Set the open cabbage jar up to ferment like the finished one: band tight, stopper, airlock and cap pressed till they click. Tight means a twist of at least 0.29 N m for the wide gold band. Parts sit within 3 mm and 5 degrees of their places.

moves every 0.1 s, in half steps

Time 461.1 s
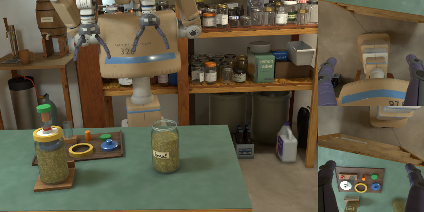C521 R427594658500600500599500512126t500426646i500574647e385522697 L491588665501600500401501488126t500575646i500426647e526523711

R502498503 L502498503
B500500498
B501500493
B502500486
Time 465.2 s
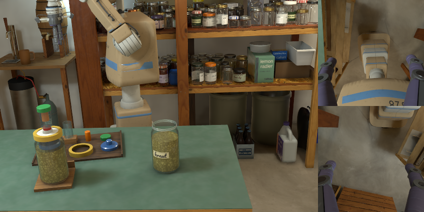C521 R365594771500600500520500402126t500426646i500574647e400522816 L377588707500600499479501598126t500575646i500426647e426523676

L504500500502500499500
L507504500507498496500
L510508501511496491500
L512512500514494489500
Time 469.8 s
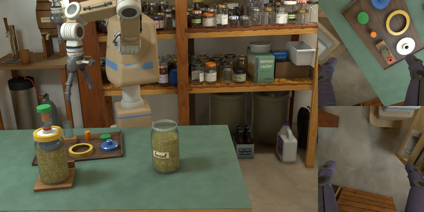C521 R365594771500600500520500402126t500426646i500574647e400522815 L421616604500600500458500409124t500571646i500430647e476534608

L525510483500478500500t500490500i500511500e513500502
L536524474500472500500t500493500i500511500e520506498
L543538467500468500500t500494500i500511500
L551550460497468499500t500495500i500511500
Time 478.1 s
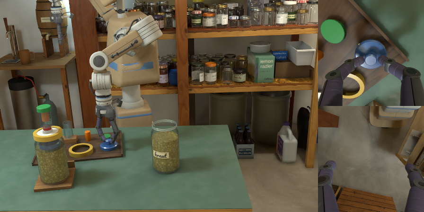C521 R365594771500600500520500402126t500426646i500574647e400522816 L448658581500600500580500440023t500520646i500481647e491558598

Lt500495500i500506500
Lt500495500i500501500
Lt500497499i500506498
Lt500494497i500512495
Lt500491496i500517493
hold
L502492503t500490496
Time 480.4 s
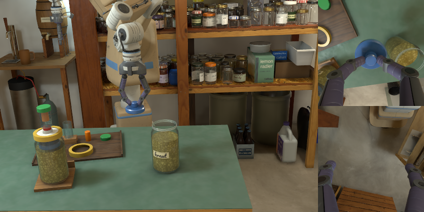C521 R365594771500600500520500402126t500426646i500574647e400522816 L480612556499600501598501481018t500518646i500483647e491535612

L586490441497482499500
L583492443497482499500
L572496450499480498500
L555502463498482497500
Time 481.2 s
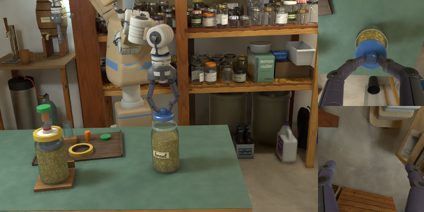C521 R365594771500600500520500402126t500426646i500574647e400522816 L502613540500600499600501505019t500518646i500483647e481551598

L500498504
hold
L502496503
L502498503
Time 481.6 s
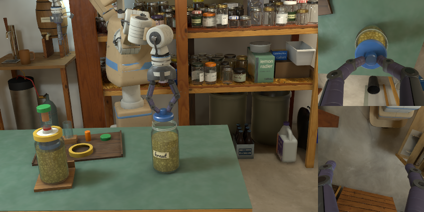C521 R365594771500600500520500402126t500426646i500574647e400522816 L502613540500600499600500505019t500518646i500483647e481551598

L503506510
L504512514
L503518512
L502524511
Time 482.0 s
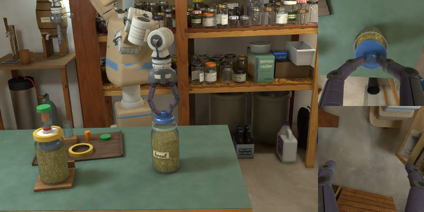C521 R365594771500600500520500402126t500426646i500574647e400522816 L503616541500600499600500505019t500518646i500483647e484550599

L501530506
L500530504
L502528503
L502524503
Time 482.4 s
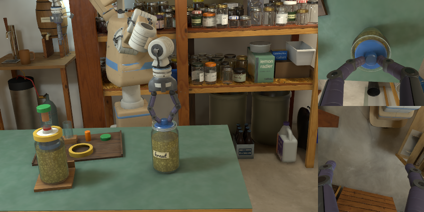C521 R365594771500600500520500402126t500426646i500574647e400522816 L503624541500600499600500505019t500518646i500483647e487552599

L500518504
L500510504
L502502503
hold
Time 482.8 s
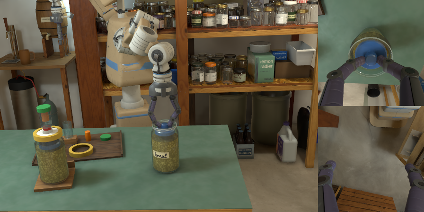C521 R365594771500600500520500402126t500426646i500574647e400522816 L503627542500600499600500505019t500518646i500483647e488554599

hold
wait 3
L503496505
hold
hold
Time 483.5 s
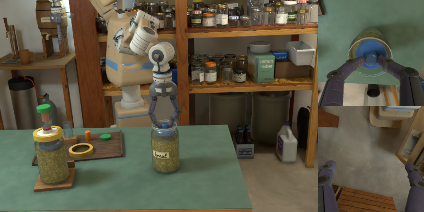C521 R365594771500600500520500402126t500426646i500574647e400522816 L503627542500600499600500505019t500518646i500483647e488554599

Lt500491497i500514495
Lt500496499i500506498
Lt500501500i500499500
Lt500502500i500498500
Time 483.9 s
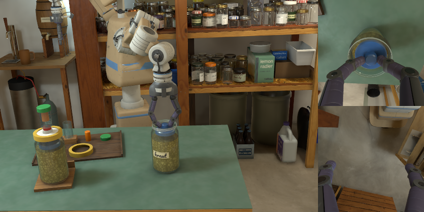C521 R365594771500600500520500402126t500426646i500574647e400522816 L503627542500600499600500505020t500519646i500482647e488554599

hold
Li500499500
Li500499500
L502492503
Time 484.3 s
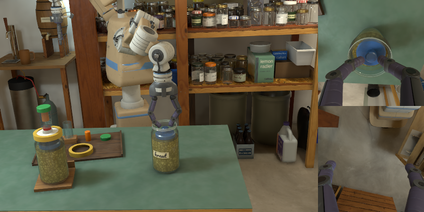C521 R365594771500600500520500402126t500426646i500574647e400522816 L503627542500600499600500505023t500520646i500480647e488554599

L502482503
L500472504
L500468504
L501476502
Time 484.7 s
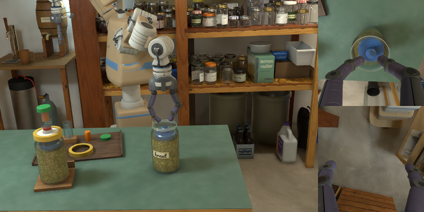C521 R365594771500600500520500402126t500426646i500574647e400522816 L503621542500600499600500505023t500520646i500480647e487552599

L501488502
hold
L502496503
Lt500502500i500498500
L514496503t500513500i500487500
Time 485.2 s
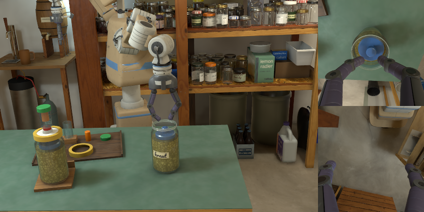C521 R365594771500600500520500402126t500426646i500574647e400522816 L503621542500600499600500505024t500521646i500480647e486551599

L530498503t500513500
L545500501
L557502501502500499500
L552502501
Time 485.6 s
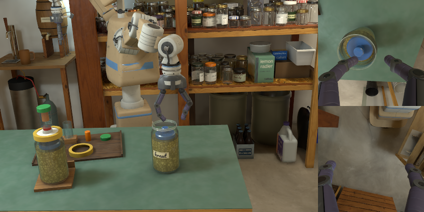C521 R365594771500600500520500402126t500426646i500574647e400522816 L512621541500600500600500505049t500533646i500468647e487556598

L540500501
L524498502500500500500
hold
L502496503
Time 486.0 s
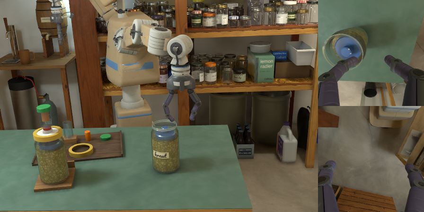C521 R365594771500600500520500402126t500426646i500574647e400522816 L517622541500600500600500505050t500534646i500467647e489559597

hold
hold
L501506502
L503516501
L501524502
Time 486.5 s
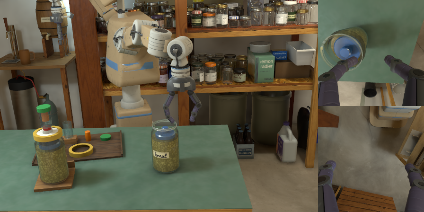C521 R365594771500600500520500402126t500426646i500574647e400522816 L517624541500600500600500505050t500534646i500467647e489560597

L502526503
L502524503
L502518503
L498510504
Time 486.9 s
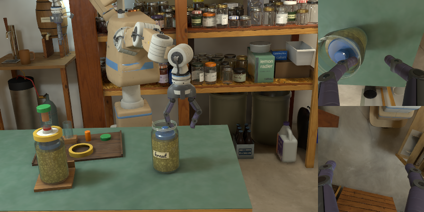C521 R365594771500600500520500402126t500426646i500574647e400522816 L518629541500600500600500505050t500534646i500467647e490562596

L496502505
hold
L499496503
L499496503
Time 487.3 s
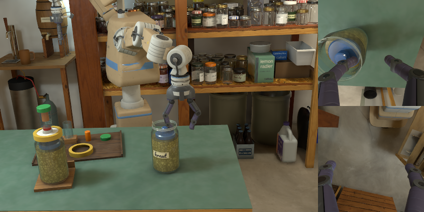C521 R365594771500600500520500402126t500426646i500574647e400522816 L517630541500600500600500505050t500534646i500467647e490562596

L498498504
hold
hold
L502496503i500499500
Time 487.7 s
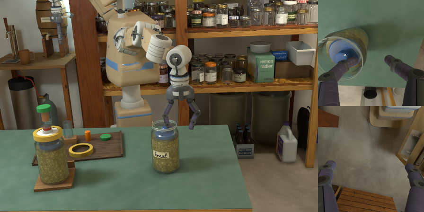C521 R365594771500600500520500402126t500426646i500574647e400522816 L516630541500600500600500505049t500534646i500468647e490562596

L504496502
L504488502
L502476503
L502462503
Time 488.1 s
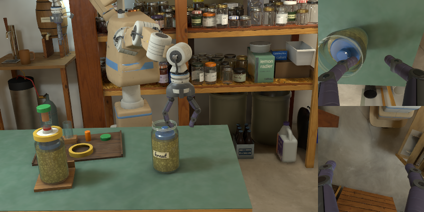C521 R365594771500600500520500402126t500426646i500574647e400522816 L517628541500600500600500505050t500534646i500467647e490561596

L502456503
L500466504
hold
hold
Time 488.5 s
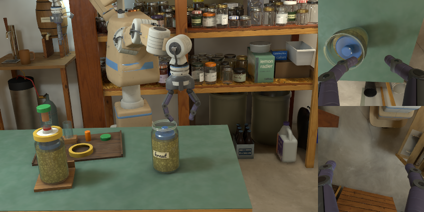C521 R365594771500600500520500402126t500426646i500574647e400522816 L517622541500600500600500505050t500534646i500467647e489559597

L502498503
L502496503
L498484504500498500500
L494468506500496500500
L476460510498494501500
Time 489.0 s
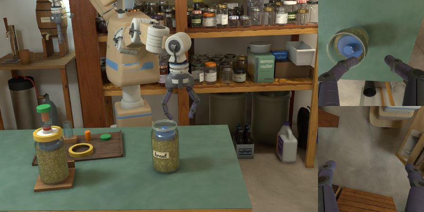C521 R365594771500600500520500402126t500426646i500574647e400522816 L516619541500600500600500506050t500534646i500467647e488557597

L452464517498494501500
L427478523500494500500
L409498527501492502500e493452523
L399512530501492502500e513454529
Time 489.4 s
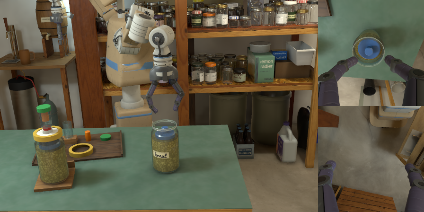C521 R365594771500600500520500402126t500426646i500574647e400522816 L501615545500600500599500512050t500534646i500467647e485547601

L397518531501494502500e520462530
L401520529501494502500e513478518
L401522529501494502500e503492505
L400522528501494502500e493498500
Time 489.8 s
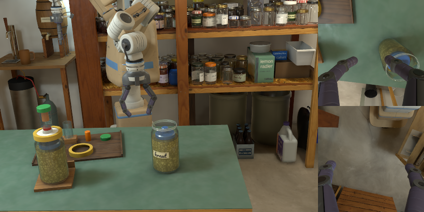C521 R365594771500600500520500402126t500426646i500574647e400522816 L478620551501600500599499516050t500534646i500467647e488541606

L400524528499494503500e487504494
L399524530499492503500
L403522528501492502500
L401524529501492502500
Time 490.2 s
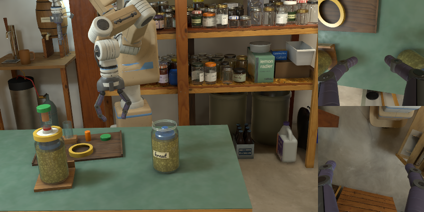C521 R365594771500600500520500402126t500426646i500574647e400522816 L456625557501600500598499522050t500534646i500467647e484542604

L401524529499494503500
L400522528499494503500
L401522529501494502500
L398524529501492502500
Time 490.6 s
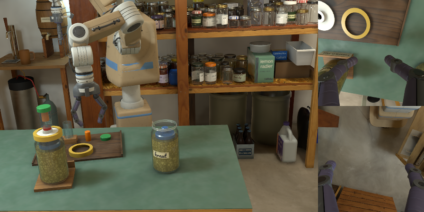C521 R365594771500600500520500402126t500426646i500574647e400522816 L434631563501600500596499526050t500534646i500467647e473546599

L400522528499492503500
L400524528499494503500
L400526528501494502500
L406534526502494503500
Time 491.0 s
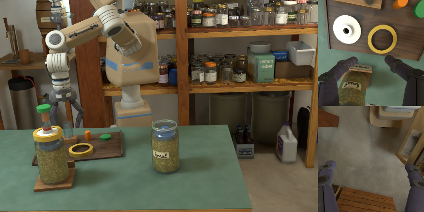C521 R365594771500600500520500402126t500426646i500574647e400522816 L415636568501600500595499531050t500534646i500467647e455549599

L410546526500494504500
L429556522499494503500
L453560514499494503500
L472552508499494503500
